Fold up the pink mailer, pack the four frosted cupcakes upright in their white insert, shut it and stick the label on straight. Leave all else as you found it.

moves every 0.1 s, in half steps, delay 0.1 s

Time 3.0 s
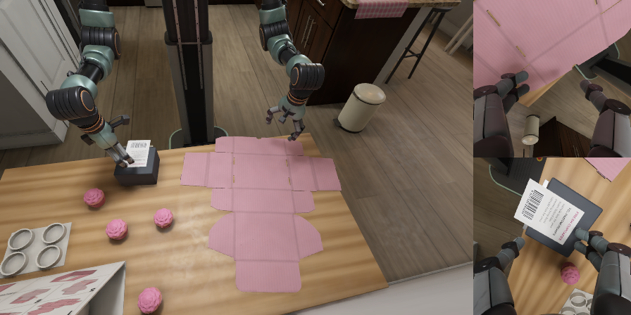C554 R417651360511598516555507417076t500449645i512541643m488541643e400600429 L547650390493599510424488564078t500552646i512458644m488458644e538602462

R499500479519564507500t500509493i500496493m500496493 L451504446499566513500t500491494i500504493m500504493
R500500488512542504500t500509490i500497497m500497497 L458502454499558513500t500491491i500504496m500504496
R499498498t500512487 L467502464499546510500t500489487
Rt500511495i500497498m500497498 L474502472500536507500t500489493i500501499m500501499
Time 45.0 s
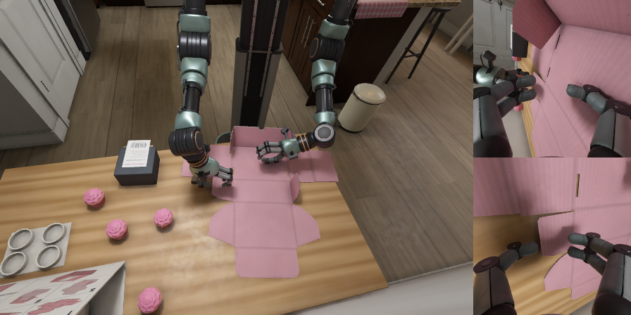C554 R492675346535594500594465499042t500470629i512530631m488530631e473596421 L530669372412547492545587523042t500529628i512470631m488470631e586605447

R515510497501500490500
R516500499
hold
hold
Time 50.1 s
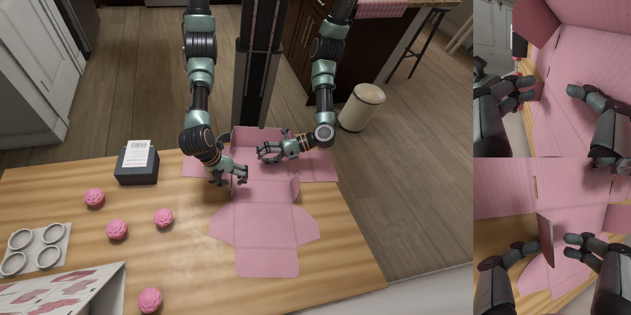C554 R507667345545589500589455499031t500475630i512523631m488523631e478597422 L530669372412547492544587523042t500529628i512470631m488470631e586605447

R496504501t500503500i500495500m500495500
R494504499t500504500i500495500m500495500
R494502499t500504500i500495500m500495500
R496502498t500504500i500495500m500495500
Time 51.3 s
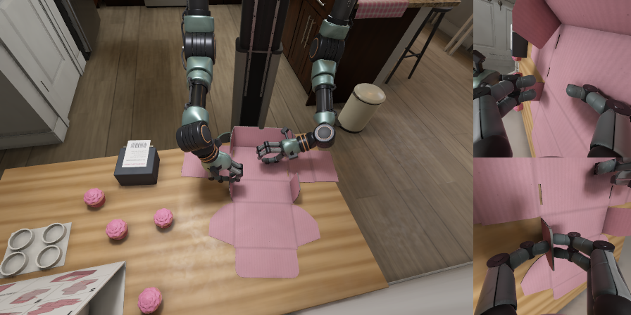C554 R505666349545589500589455499001t500488630i512507631m488507631e477599427 L530669372412547492544587523042t500529628i512470631m488470631e586605447

R501496549t500508494i500493495m500493495
R502506554t500513490i500489492m500489492
R503514555t500515489i500488492m500488492
R501522552t500516489i500488492m500487492 Lt500514502
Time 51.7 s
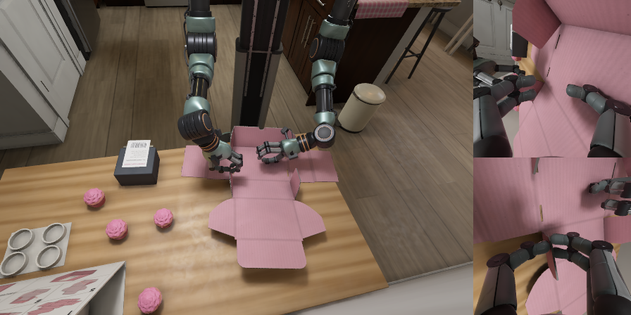C554 R505665357545589499589455499000t500488629i512505631m488506630e478602436 L530669372412547492545587523042t500529628i512470631m488470631e586605447

R502528547m500486493
R502530539t500515490i500487491
R501532535t500514491
R500532529
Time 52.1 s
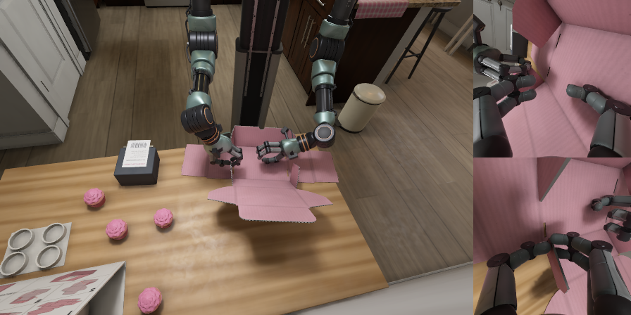C554 R505669365545589499589455500000t500489628i512506632m488508630e478604444 L530669372412547492545587523042t500529628i512470631m488470631e586605447

R499534524 Lt500514503
R499532520
R498530516
R498524511t500513493i500486489m500484491
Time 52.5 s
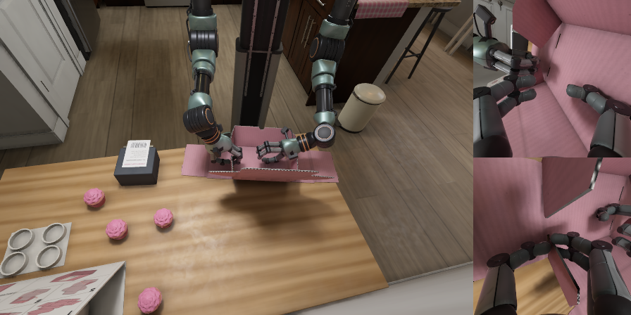C554 R506673369545589499589455501000t500490628i512506632m488508631e478605448 L530669372412547492544587522042t500529628i512470631m488470631e586605447

R497514507
hold
R496510505
hold
R502508503
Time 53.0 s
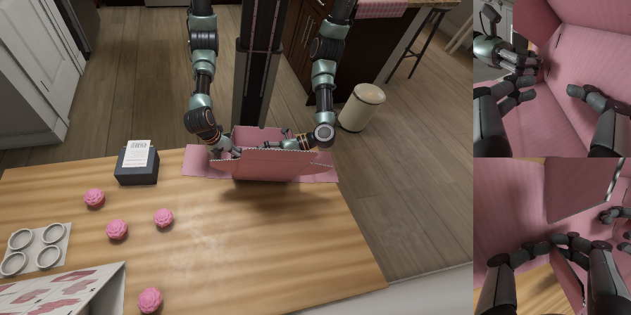C554 R506675370545589499589455500000t500490627i512506632m488508631e478605448 L530669372412547492544587522042t500529628i512470631m488470631e586605447

R507508503
R510506501503504498500t500513494i500485488
R509506499
R506510501
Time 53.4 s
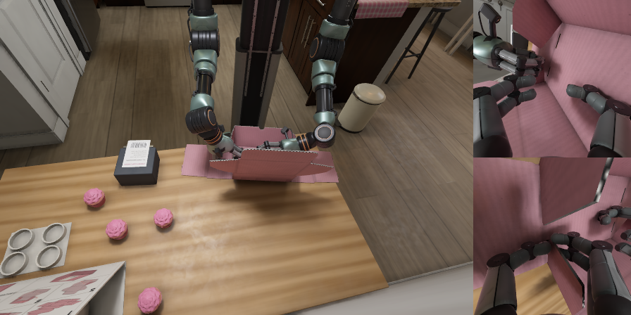C554 R507675370545589499589455499000t500490627i512507632m488508631e479605448 L530669372412547492544587522042t500529628i512470631m488470631e586605447

R503518505
R504524507t500512495i500484487
R503526508
R502526506 Lt500513503
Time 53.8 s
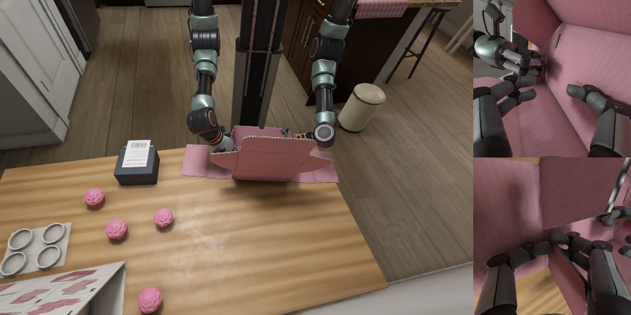C554 R508677371545589498589455499000t500490627i512507633m488508631e480605449 L530669372412547492544587522042t500529628i512470631m488470631e586605447

R502528506504500499500i500483485
Rt500513494i500486490m500485492
hold
R502522503
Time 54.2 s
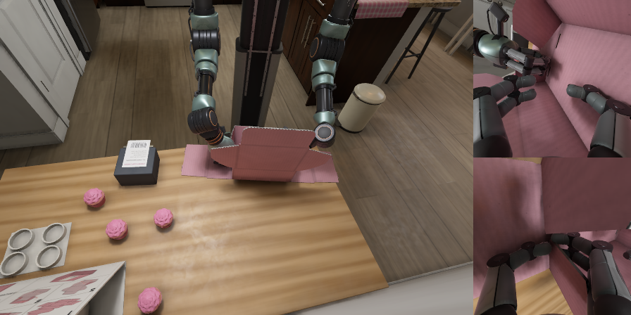C554 R508678371544590496590456499000t500491626i512507633m488508631e480605449 L530669372412547492544587522042t500529628i512470631m488470631e586605447

hold
L502514503
L502502506
L503486508
L507462510
L513438508t500505500
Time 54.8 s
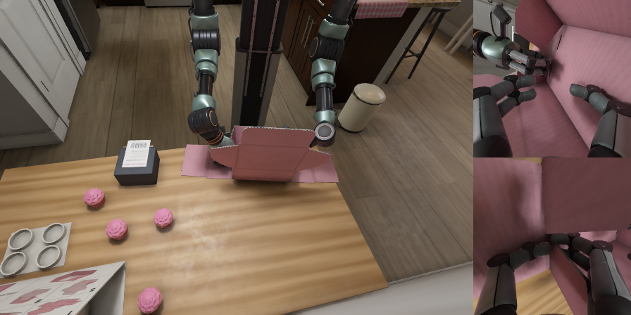C554 R508678371544590496590456499000t500491626i512507633m488508631e480605450 L530667373412547492544587521050t500536630i512470631m488470631e586605449

L526420507t500494499
L544416505t500491499
L567428504t500491499
L588448502505500504500
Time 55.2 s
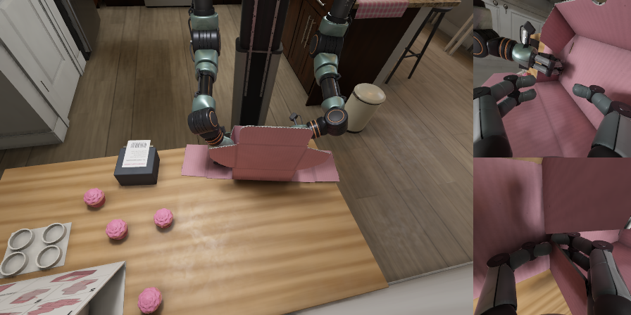C554 R508678371544590497590456499000t500491626i512507633m488508631e480605449 L536652375412546492544587521050t500536630i512470631m488470631e589606457

L597472506523494509500
L599488509540486514500
L581498511555482519500
L564500513566480521500
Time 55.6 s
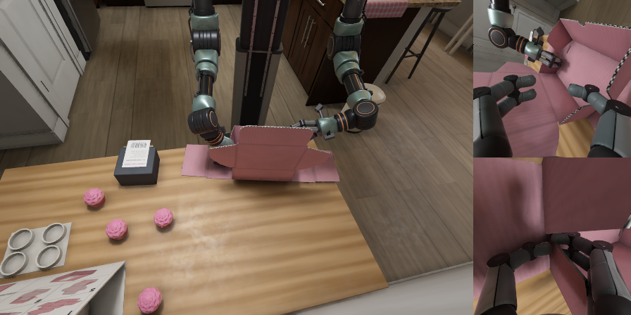C554 R508678371544590497590456499000t500491626i512507633m488508631e480605449 L556644377410543494538585537045t500531630i512470631m488470631e607605458

L542500513568482520500
L532502512569484517500
L523502513570486516500
L518502512573486517500
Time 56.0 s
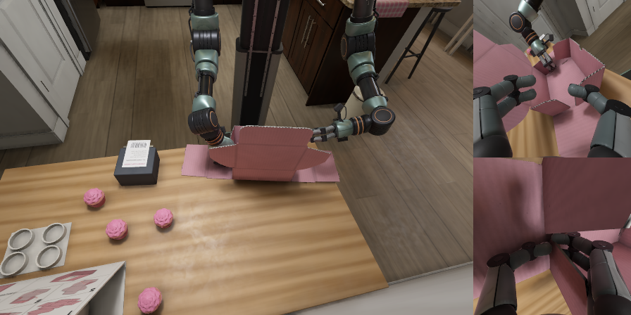C554 R508678371544590497590456499000t500491626i512507633m488508631e480605449 L567644380405531500519559578045t500531630i512470631m488470631e616603455

L512502511572488515500
L508502512566492514500
L503502508542496509500
hold
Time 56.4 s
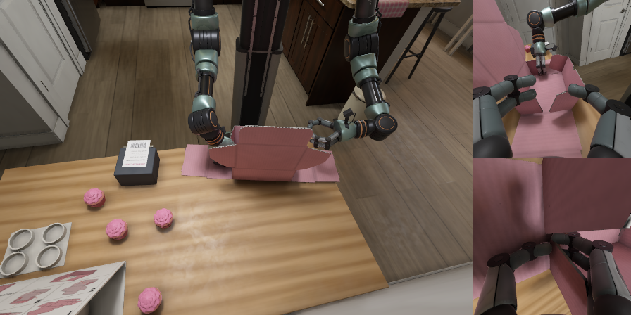C554 R508678371544590497590456499000t500491626i512507633m488508631e480605449 L570644383402519504507512599045t500531630i512470631m488470631e618602453

hold
hold
L499500498500500500500t500501502i500498502m500499502
Lt500508509i500489510m500489510
Lt500522516i500473516m500473516
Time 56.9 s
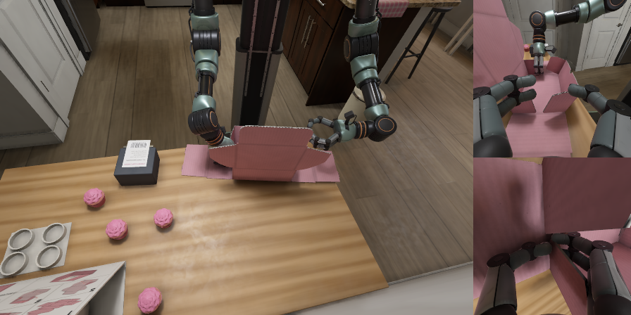C554 R508678371544590497590456499000t500491626i512507633m488508631e480605449 L570644384402517505506506600045t500531630i512470631m488469631e617602452

Lt500536514i500467514m500467514
Lt500534507i500472507m500472507
hold
Lt500510498i500490499m500490499
